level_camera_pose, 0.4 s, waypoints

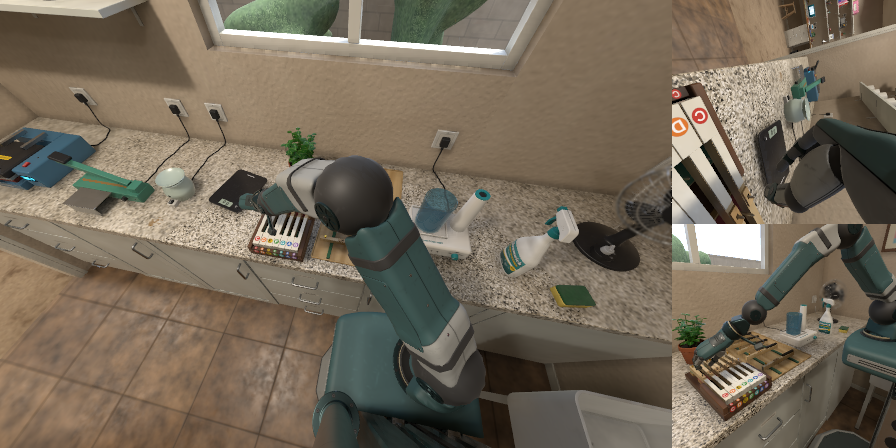R -269 625 500, 5 82 56, -98 -6 17, 9, tips 15 30 124, 16 64 125, 7 43 71. Base. Head 10 56. Camera 757, 0 83 56, 100 0 0
R433656375505582556402494517009t500500500i500500500m500500500 B500500500 E500500

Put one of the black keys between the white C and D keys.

R451656381528580553405532501009m499500503
